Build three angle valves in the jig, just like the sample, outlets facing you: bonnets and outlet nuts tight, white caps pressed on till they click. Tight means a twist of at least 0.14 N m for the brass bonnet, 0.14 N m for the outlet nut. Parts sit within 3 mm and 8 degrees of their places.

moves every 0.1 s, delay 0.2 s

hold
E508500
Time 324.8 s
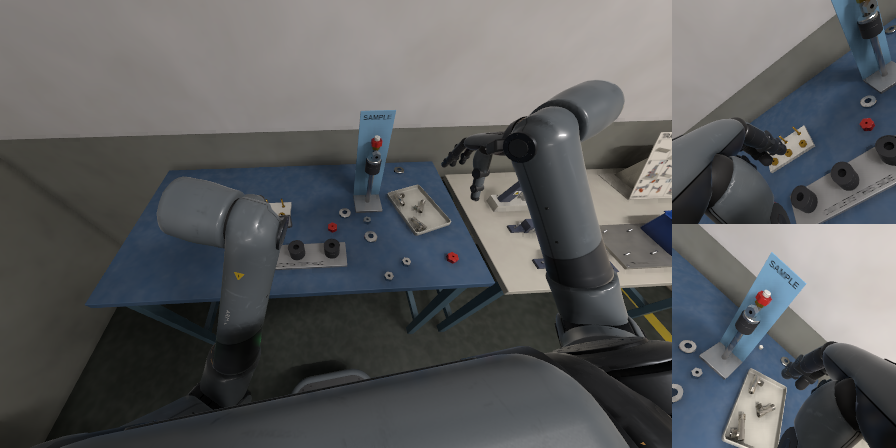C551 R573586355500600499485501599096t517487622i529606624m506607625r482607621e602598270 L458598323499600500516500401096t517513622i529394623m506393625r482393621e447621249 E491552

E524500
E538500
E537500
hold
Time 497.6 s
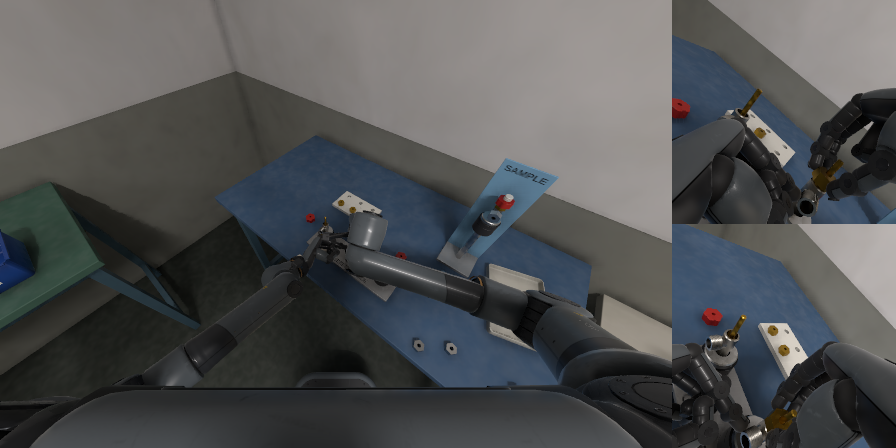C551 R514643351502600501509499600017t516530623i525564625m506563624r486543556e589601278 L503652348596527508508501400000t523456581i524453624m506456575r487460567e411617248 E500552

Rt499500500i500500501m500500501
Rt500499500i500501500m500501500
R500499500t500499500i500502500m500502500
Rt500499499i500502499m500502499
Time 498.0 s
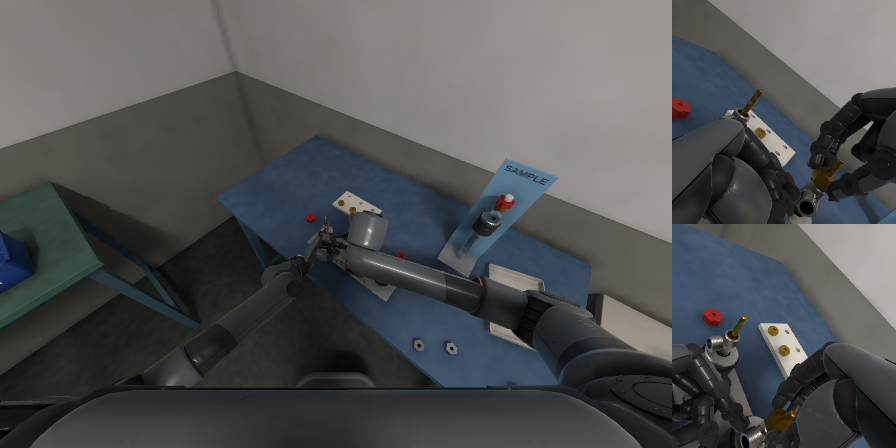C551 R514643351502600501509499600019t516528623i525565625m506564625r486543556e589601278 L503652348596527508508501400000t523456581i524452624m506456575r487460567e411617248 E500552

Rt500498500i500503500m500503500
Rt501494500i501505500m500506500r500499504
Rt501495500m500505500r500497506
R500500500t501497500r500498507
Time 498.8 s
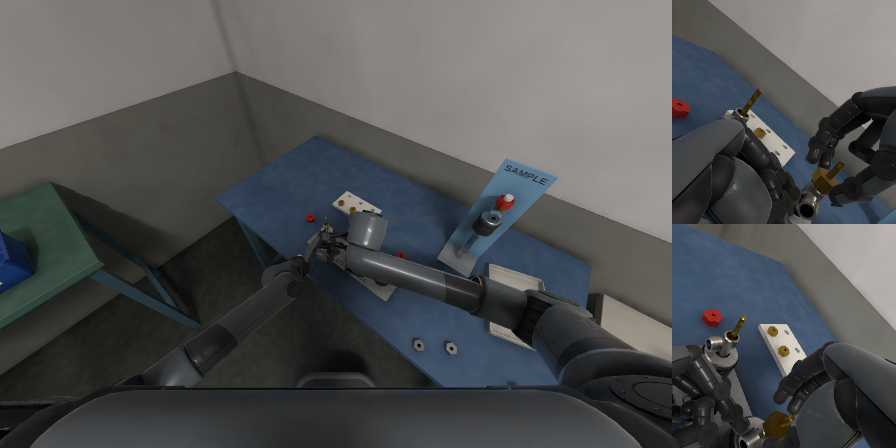C551 R514642351502600501509499600032t517522623i526571625m506571624r487540564e589601278 L503652348596527508508501400000t523456581i524453624m506456575r487460567e411617248 E500552

R500499499500467500500e527478500
R501498498500453500500
R502497498500448500500
R501498498500449501500
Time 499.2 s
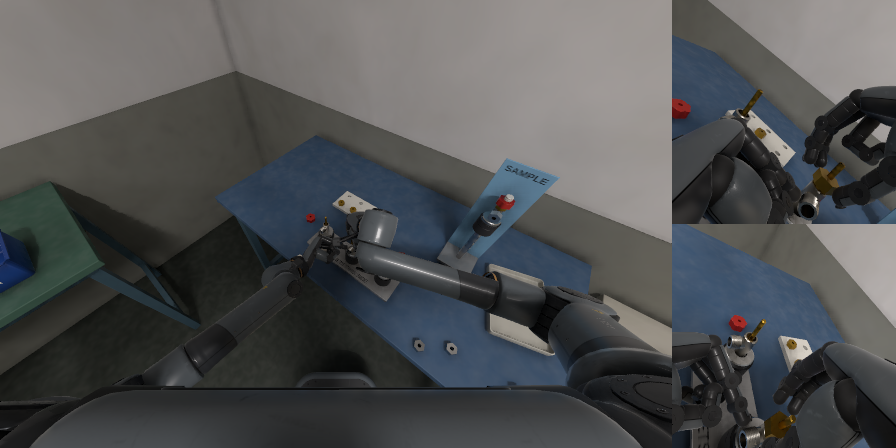C551 R514642351502600501477500597032t517522623i526571625m506571624r487540566e594597278 L503652348596526508508501400000t523456581i524453624m506456575r487460567e412617248 E500552

R500498499500452501500
R500499500500455500500
R501499501500456500500
R502499502499457500500
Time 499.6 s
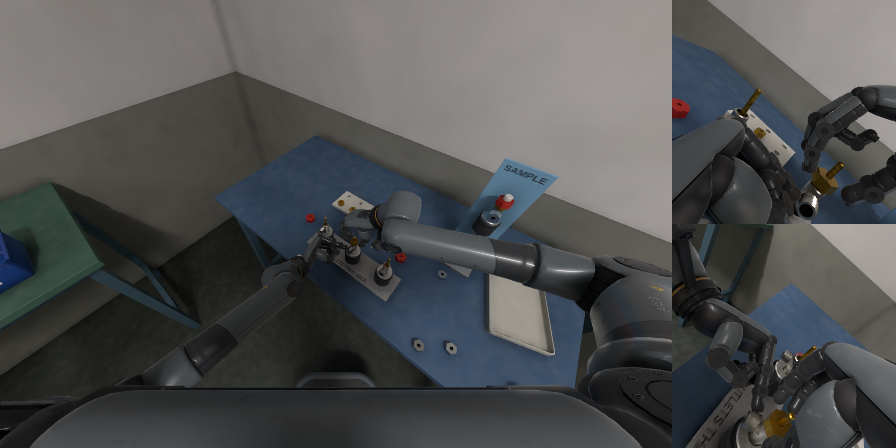C551 R514642351502600501417501556032t517522623i526571625m506571624r487540566e604580283 L503652348596527508508501400000t523456581i524453624m506456575r487460567e411617248 E500552

R501498501499455500500
R499498500499452501500
R499499499499449501500
R499500499499448500500
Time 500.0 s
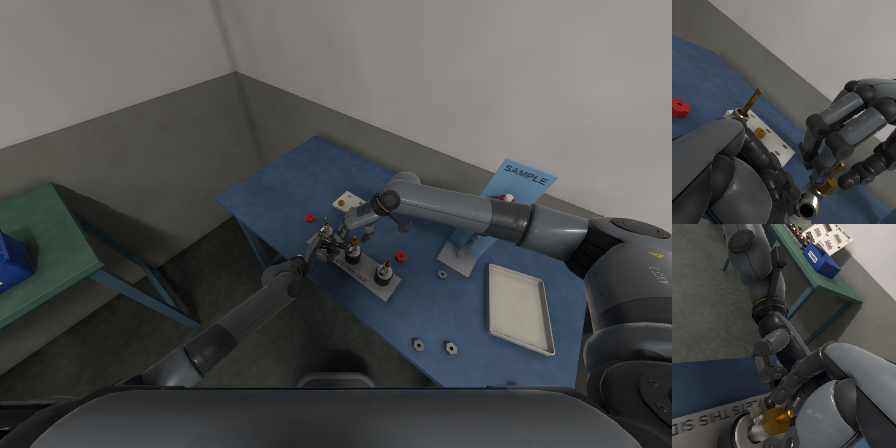C551 R515641351502600502400502492032t517522623i526571625m506571624r487540566e599570294 L503652348596527508508501400000t523456581i524453624m506456575r487460567e411617248 E500552

R499500500500448499500
R500501500500448499500
R500501500500448499500
R500501500500448499500e455494517
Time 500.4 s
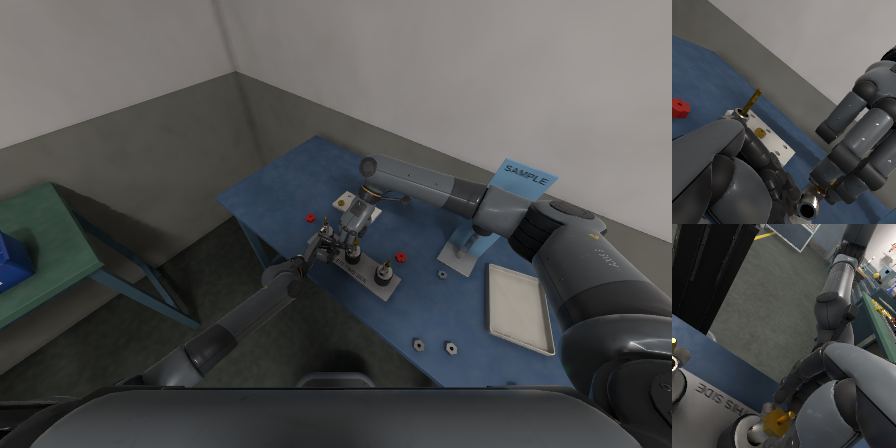C551 R514641351500600502434502425032t517522623i526571625m506571624r487540566e584572304 L503652348596527508508501400000t523456581i524453624m506456575r487460567e411617248 E500552

R500501500499463499500
R500500500500484499500
hold
R502500500500500499500
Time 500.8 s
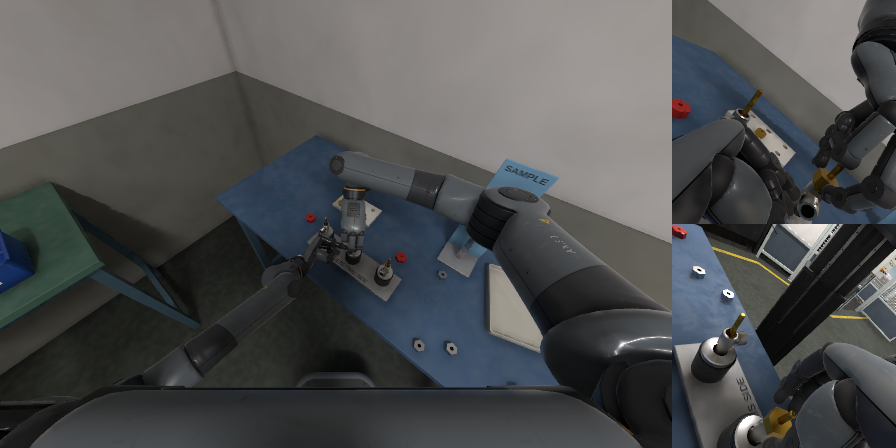C551 R515641351500600501490501401032t517522623i526571625m506571624r487540566e567571311 L503652348596526508508501400000t523456581i524453624m506456575r487460567e412617248 E500552

R501500500
Ri500498499m500499500
R499500500t500506500i499494499m500494500
R501501500t500511500m500490500
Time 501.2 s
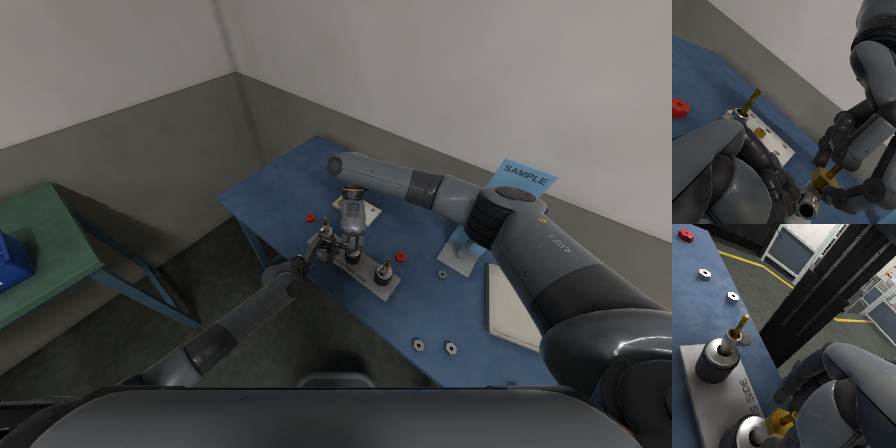C551 R514641351501600501491501400032t517522623i526571625m506571624r487540566e566571311 L503652348596527508508501400000t523456581i524453624m506456575r487460567e411616248 E500552

Ri500496500m500495500
Rt500503500i500497500m500495500
Ri500501500m500498499
R500501500500501499500t501510497i500496499m500493497r500500499
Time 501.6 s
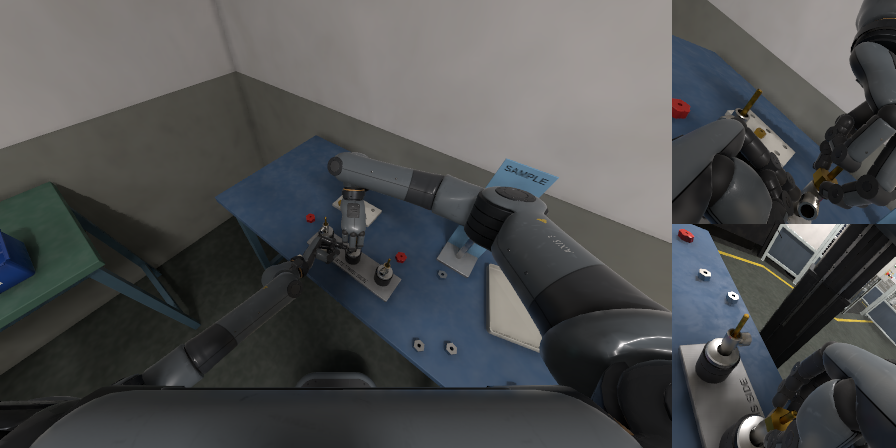C551 R515642351501600501491501400020t516529624i525566624m506565625r487540566e566571311 L503652348596526508508501400000t523456581i524453624m506456575r487460567e411617248 E500552

R500501500500516499500t503521493i499492498m500490496r500500497
R500501500500537500500t503526491i499489497m500487495
R501500499500549501500r500500497e541504486
R501500499500552501500i499488497r500500497
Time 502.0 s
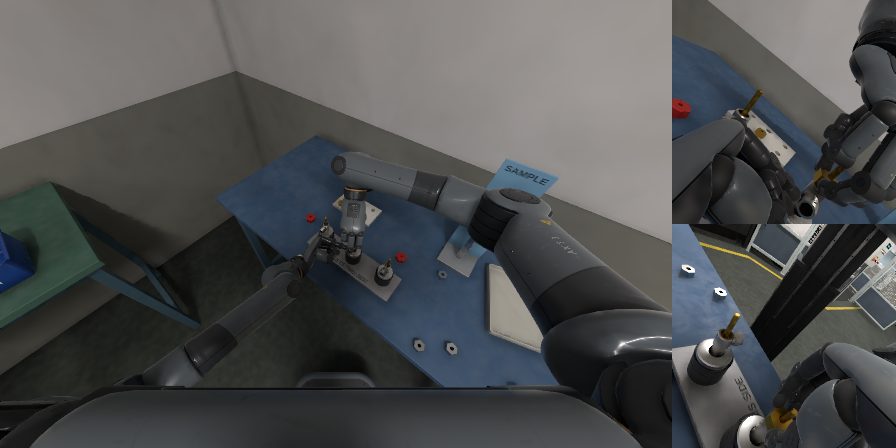C551 R515642351502600501474502404017t517531623i525565624m506563624r487541565e568571310 L503652348596526508508501400000t523456581i524452624m506456575r487460567e412616248 E500552

R501500499500552501500i499488496
R500500499500552501500r500500497e545499475
R499500500500551501500r500500497
R500501500501550500500
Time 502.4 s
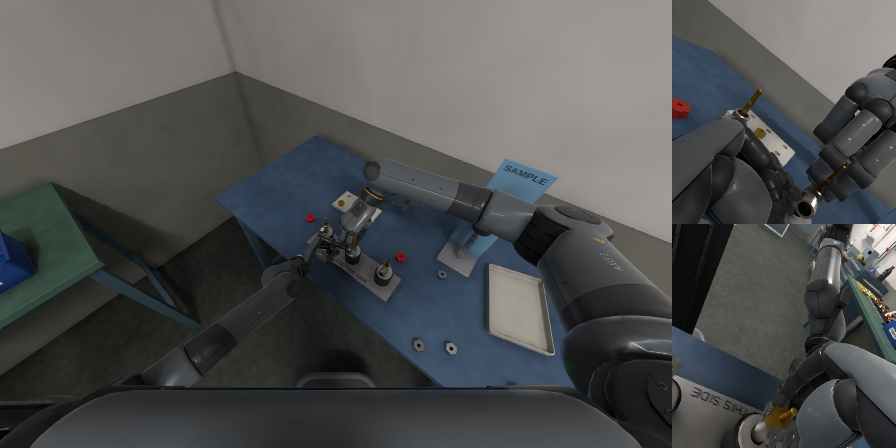C551 R515642351502600501414502450016t516531623i525565624m506563625r487541561e586573302 L503652348596527508508501400000t523456581i524452624m506456575r487460567e411616248 E500552

R500501500501548500500r500501498
R499500499501545501500e521510475
R499500500501544502500 Li500502499
R499500501501545502500i499489497r500501498
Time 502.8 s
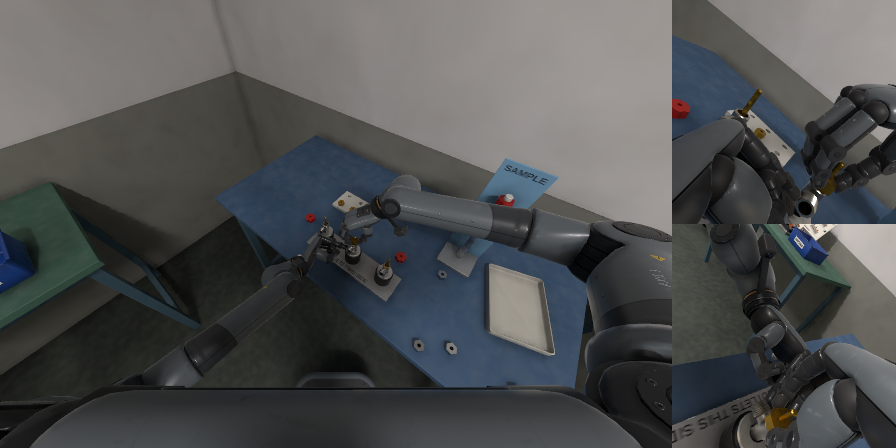C551 R515643352503600500402503521016t516531623i525564624m506563624r487541558e600571293 L503652348596526508508501400000t523456581i524452624m506456575r487460567e411616248 E500552

R498500501501545501500
R498500500501548500500 Li500501500
R499500501501551500500
R499500502501552500500
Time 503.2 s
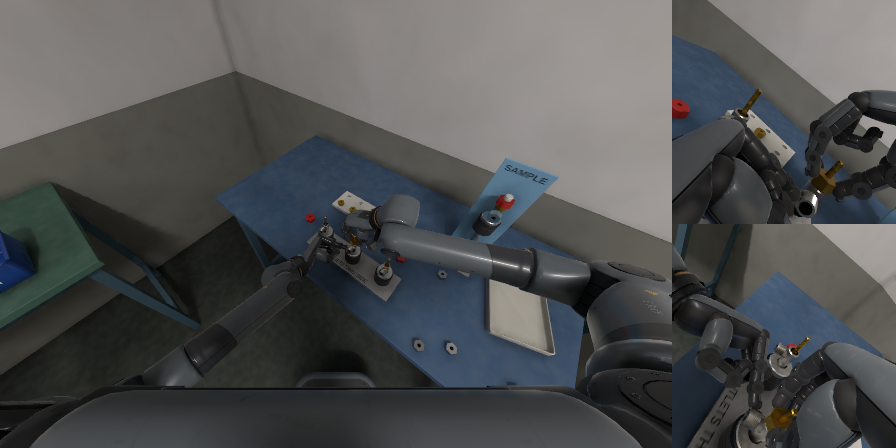C551 R515643351502600500437501577016t516531623i525564624m506563625r486542556e603582282 L503652348596527508508501400000t523456581i523453624m506456575r487460567e411617248 E500552

R499500502501550500500t504522492r500501500
R500500501501533500500
R500500501501513499500 Li500502499
hold
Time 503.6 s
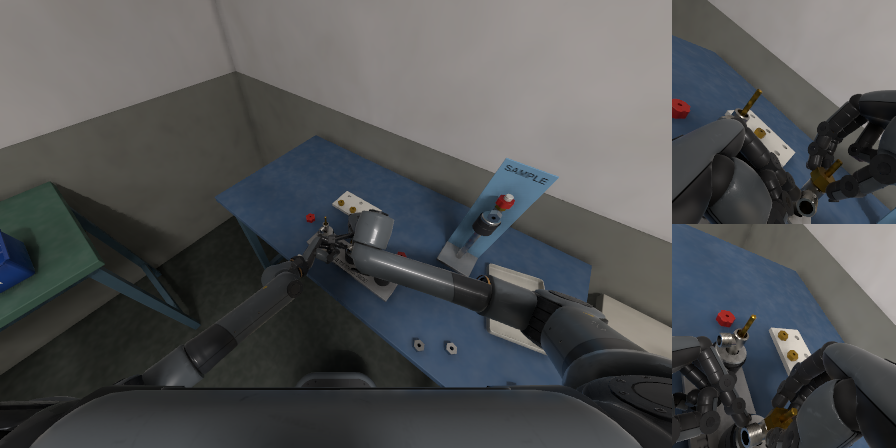C551 R514643351501600500504500600016t516531623i525565624m506563625r486543556e592600278 L503652348596527508508501400000t523456581i524452624m506456575r487460567e412617248 E500552

hold
Rt503521493i499489497m500489496 Li500501500
Li500499500
Rt502517494i499491497m500491496 Li500500499
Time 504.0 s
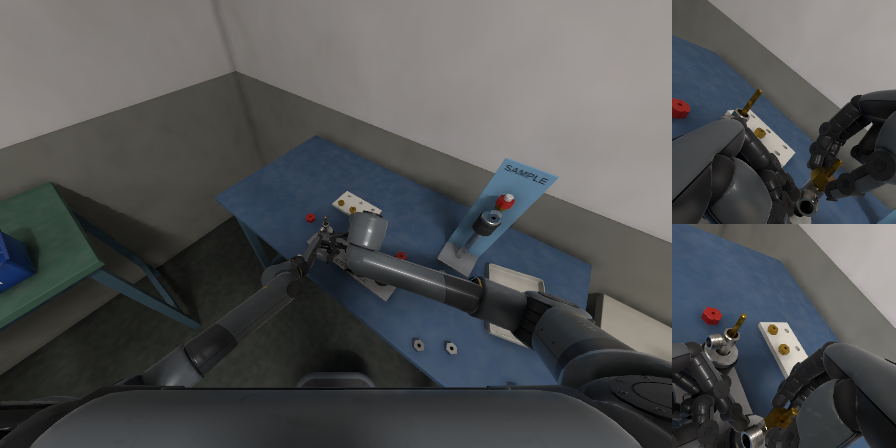C551 R514643351502600501509499600016t517531623i525565624m506563625r486543556e588602278 L503652348596527508508501400000t523456581i523453624m506456575r487460567e411617248 E500552

R500499500t501507498i500497499m500497498
Rt500499500i500501500m500500499
Rt500499500m500501500 Li500499500
Rt500499500i500502500m500501500
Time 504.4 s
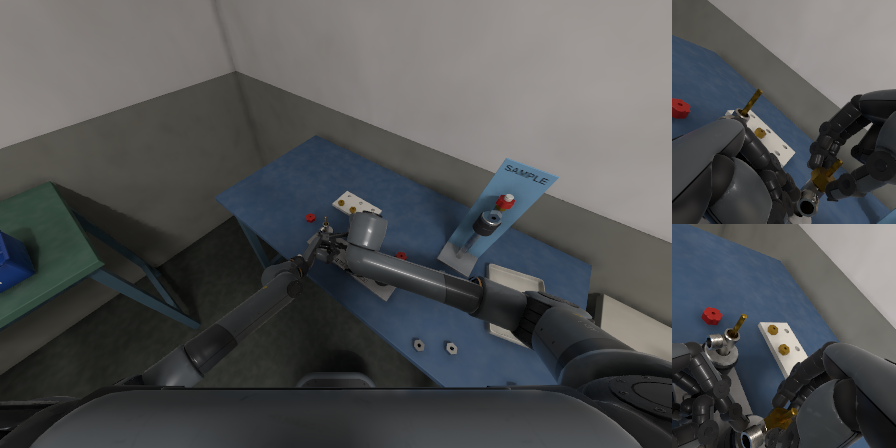C551 R514643351502600501509499600018t516530623i525565624m506563625r486543556e588602278 L503652348596527508508501400000t523457581i523453624m506456575r487460567e411617248 E500552

Rt500499500i500502500m500502500
Rt500495500i500505500m500506500r500499501
Rt501493500m500507500r500499505
Rt501495500i500502500m500505500r500497506
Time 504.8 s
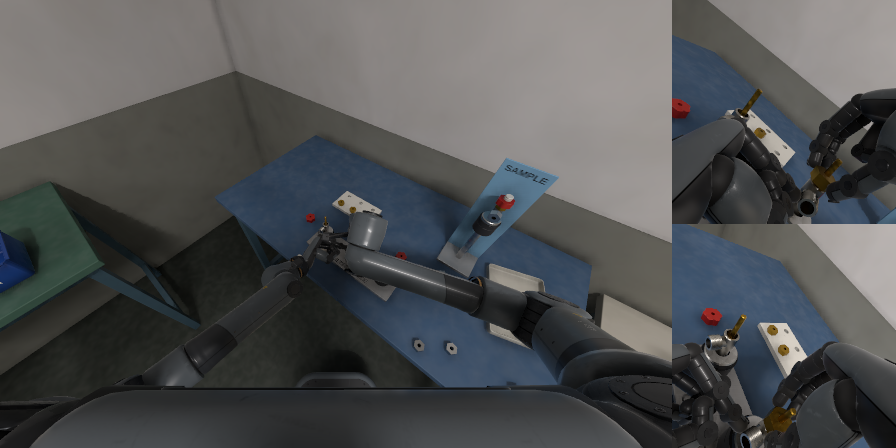C551 R514643351502600501509499600022t516528623i525568625m506565625r486543556e588602278 L503652348596527508508501400000t523457581i523453624m506456575r487460567e411617248 E500552

Rr500498507
R500500500r500499505
Rr500500504
R500500500500497500500
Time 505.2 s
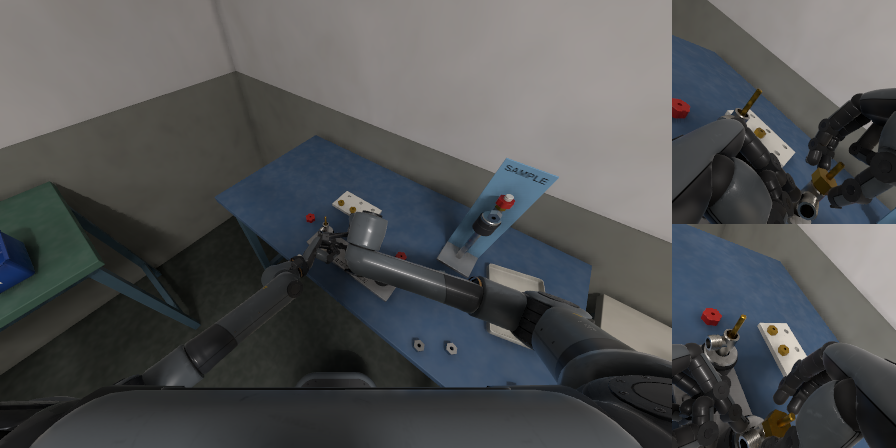C551 R514643351502600501509499600032t517522623i526571625m506571625r487540563e588602278 L503652348596527508508501400000t523457581i523453624m506456575r487460567e411617248 E500552

R500499500500480500500i500501500
R500498499500460500500r500500501e532473500
R501497498500450500500
R501497498500448501500
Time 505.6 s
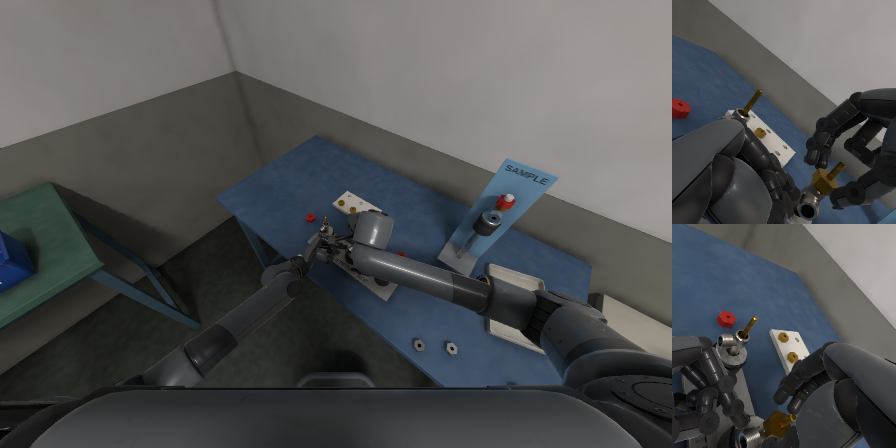C551 R514643351502600501488500599033t517522623i526571625m506571625r487540566e592600278 L503652348596526508508501400000t523457581i523453624m506456575r487460567e412617248 E500552

R500498499499451501500
R500499500500454501500
R501499500500455500500
R501499501500456500500
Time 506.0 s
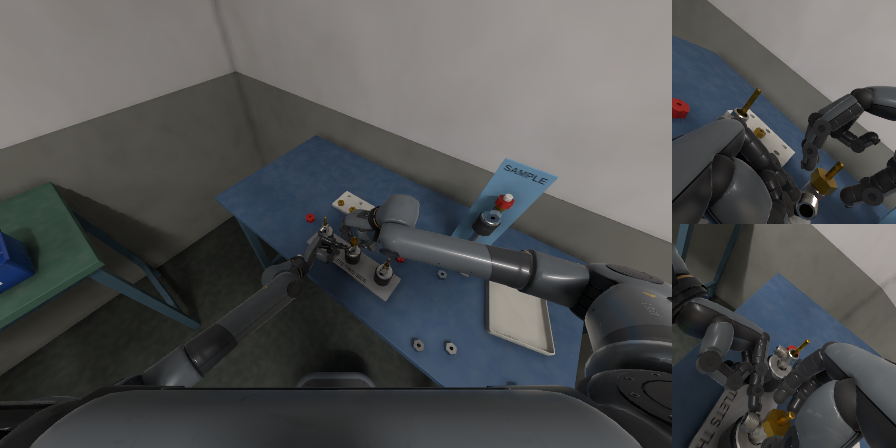C551 R514642351502600501424501565033t517522623i526571625m506571625r487540567e603583282 L503652348596527508508501400000t523457581i523453624m506456575r487460567e411617248 E500552

R501498501499456500500
R500498500499454500500
R499498500499451501500
R499499500499449501500
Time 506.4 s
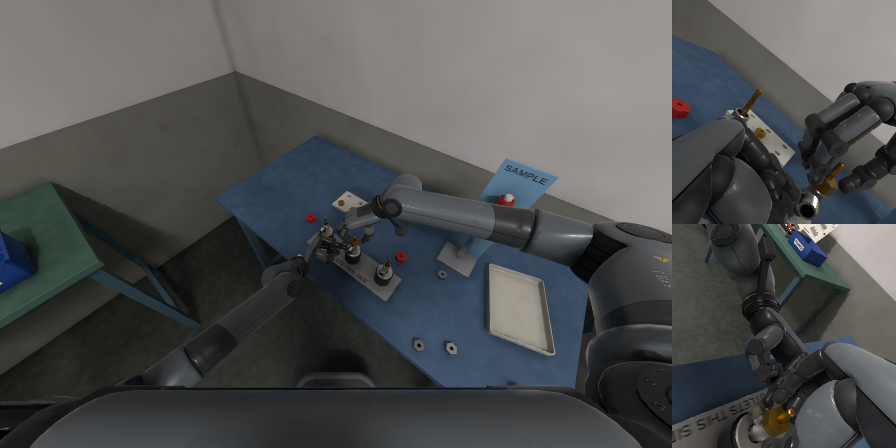C551 R515641351502600501400502503033t517522623i526571625m506571625r487540567e601571292 L503652348596527508508501400000t523457581i523453624m506456575r487460567e411617248 E500552

R499500500499448500500
R499501499500447499500
R499501499500447499500
R500501500500448499500
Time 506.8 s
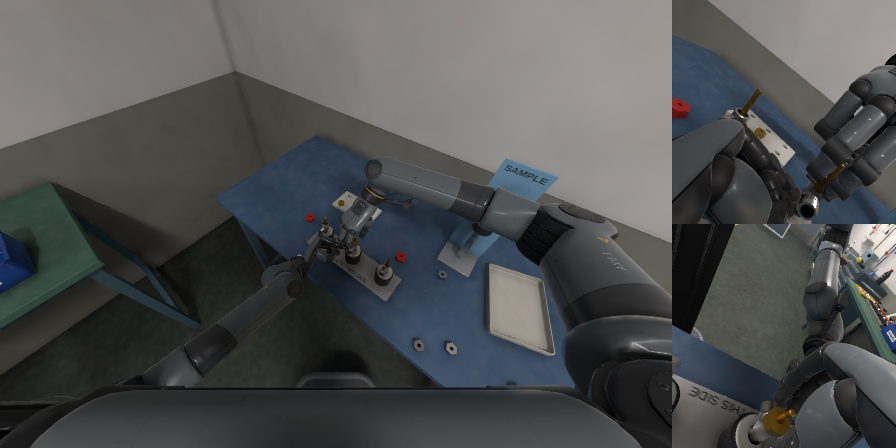C551 R515641351500600501426501433033t517522623i526571625m506571625r487540567e586573302 L503652348596527508508501400000t523457581i523453624m506456575r487460567e411617248 E500552

R500501500500453499500e461493514
R500501500500472499500
R500500500499490499500
R501500499
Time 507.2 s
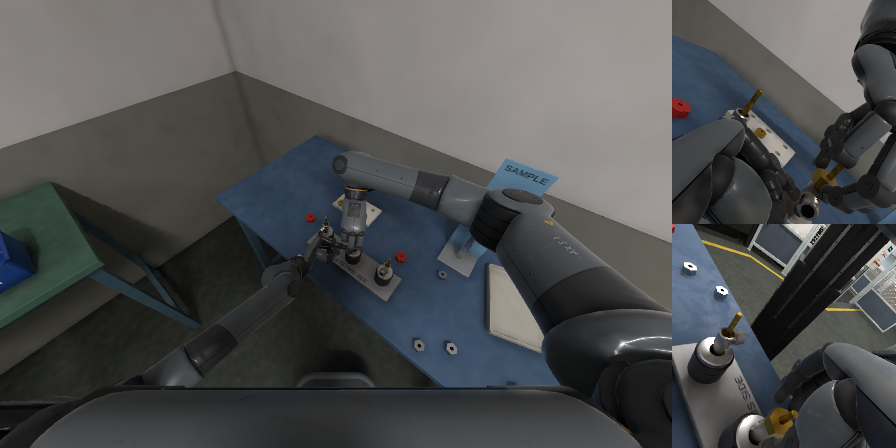C551 R515641351500600501487501401033t517522623i526571625m506571625r487540567e569571310 L503652348596526508508501400000t523457581i523453624m506456575r487460567e412617248 E500552

R501499499500500499500
hold
hold
R499501500t500503500i500497500m500496500
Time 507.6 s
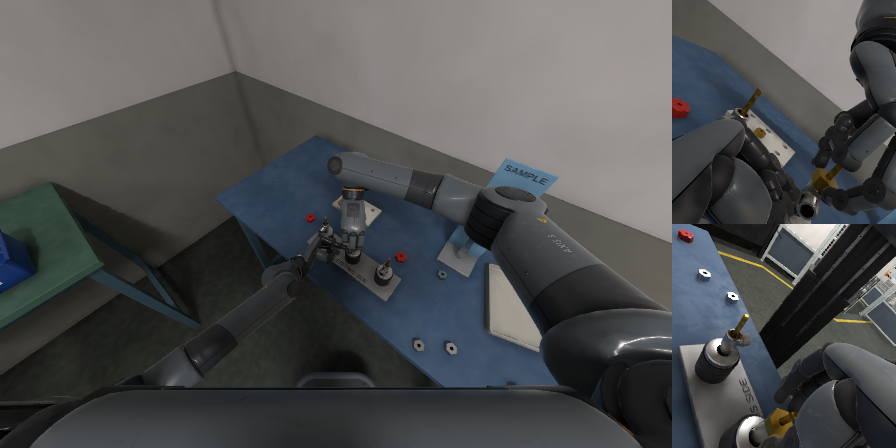C551 R514641351501600501491501400033t517522623i526571625m506571625r487540567e566571311 L503652348596527508508501400000t523457581i523453624m506456575r487460567e411617248 E500552

Rt500508500i499491500m500494500
R500501500t500510500i499490500
Rt500504500i500495500m500494500
Rt500499500m500497500
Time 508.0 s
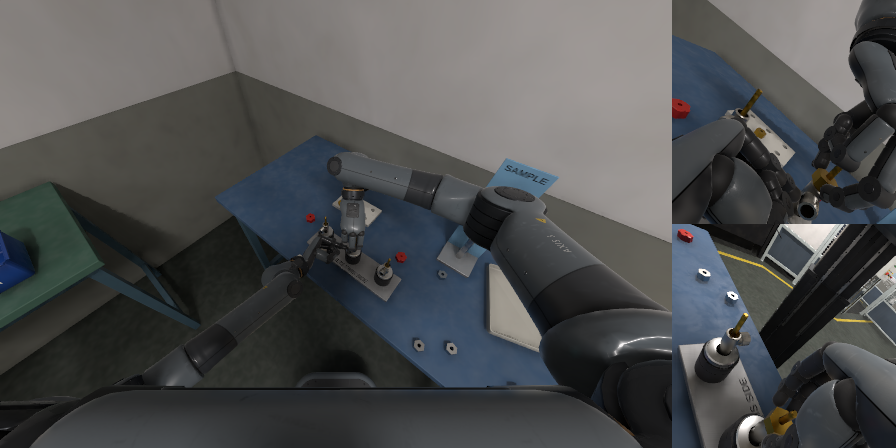C551 R514642351501600501491501400024t517526623i525566625m506567625r487540567e566571311 L503652348596527508508501400000t523457581i523453624m506456575r487460567e411617248 E500552

R500500500500504500500t501508498i500494498m500496498r500500499
R500501500500522500500t502518494i499490497m500493496r500500497
R501501499500541500500t502519494
R501500499500550500500t502518494i499490497r500500497e543504484
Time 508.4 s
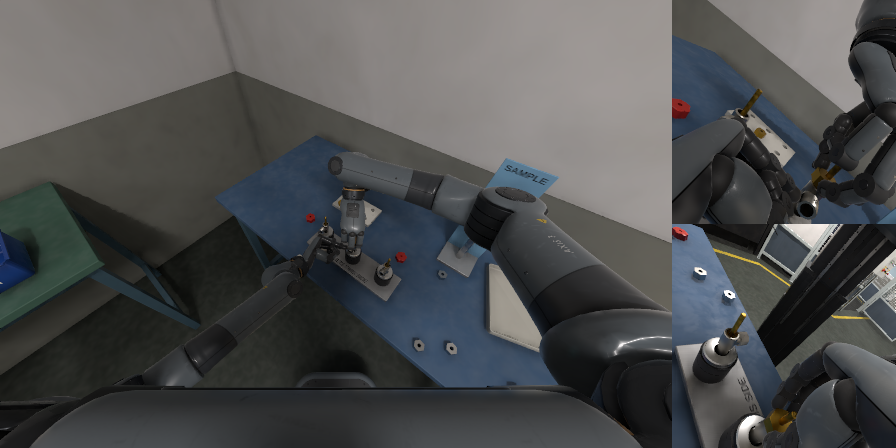C551 R514642351501600501484501401019t517528623i525564625m506564624r487540566e566571311 L503652348596526508508501400000t523457581i523453624m506456575r487460567e412617248 E500552

R501500499500552501500t503519494i499488496m500493497r500500497
R500500499500552501500t503521493i499487496m500491497r500500497
R499500500500552501500t503523492i499486495r500500497e543498475 Li500498501
R499500500501551501500r500500497
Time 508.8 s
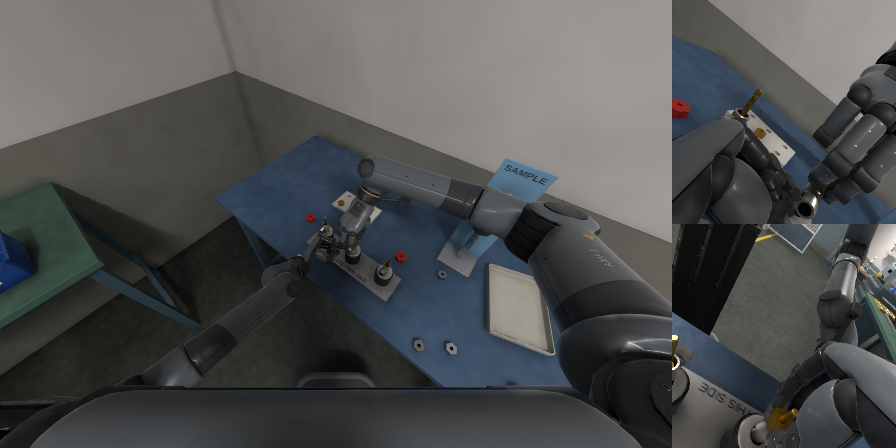C551 R514642351502600501421502438017t516530623i525564625m506563624r487541562e582573304 L503652348596527508508501400000t523457581i523453624m506456575r487460567e411616248 E500552

R500500500501550500500t504523492 Li500499500
R500500499500547501500r500501497e526501476 Li500501500
R499500499501544502500e518516474
R499500500501543501500
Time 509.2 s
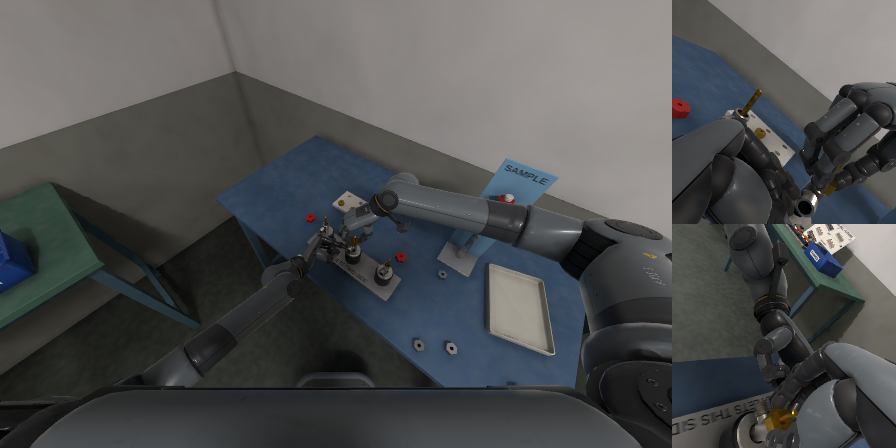C551 R515642351503600500401503510017t516530623i525563624m506563624r487541559e599572294 L503652348596526508508501400000t523456581i524451624m506456575r487460567e411616248 E500552

R499499500501544501500r500501499 Li500502499
R498499501501546501500
R498500501501549500500 Li500502499
R499500501501551500500
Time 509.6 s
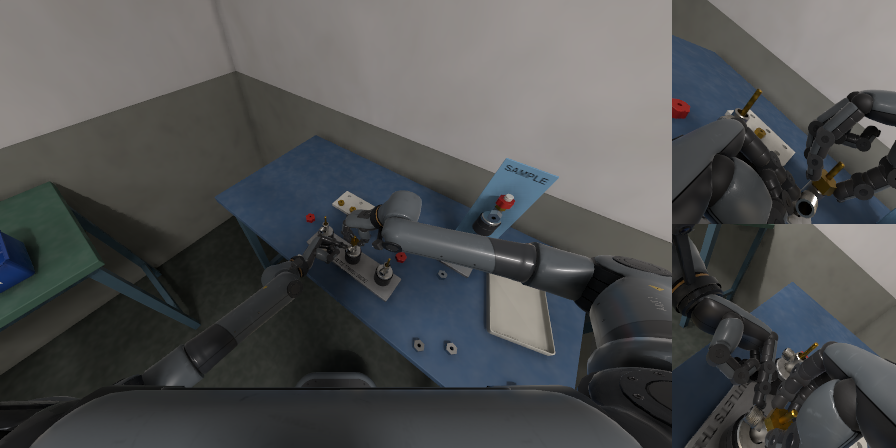C551 R515643351502600500428501569017t516530623i525563624m506563624r487542557e604580283 L503652348596527508508501400000t523456581i524452624m506456575r487460567e411617248 E500552

R499499501501552500500 Li500503499
R499499501501546499500
R499499501501526499500 Li500503499
R499499501501508499500 Li500503499
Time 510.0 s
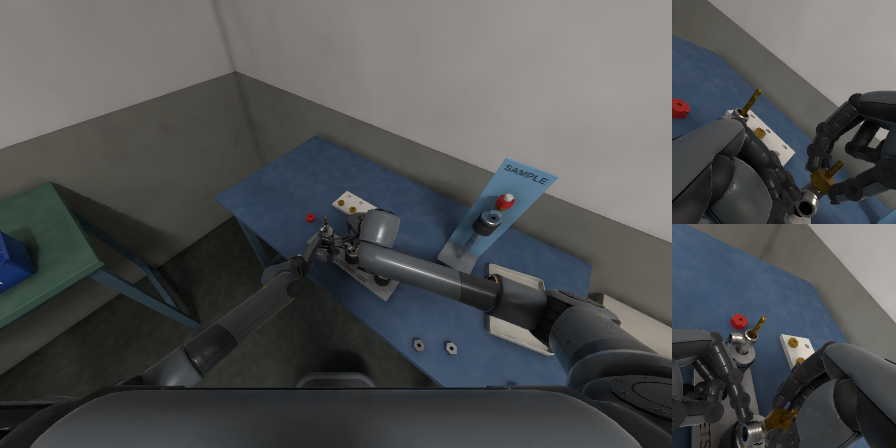C551 R514643351501600500494500600017t516530623i525563624m506563624r486542557e594598277 L503652348596527508508501400000t523456581i523453624m506456575r487460567e411617248 E500552

Rt504519494i499489497m500494498r500501500 Li500503499
R501499500t504516495i499491497m500495498 Li500502499
Li500501500
Ri499490497 Li500499500
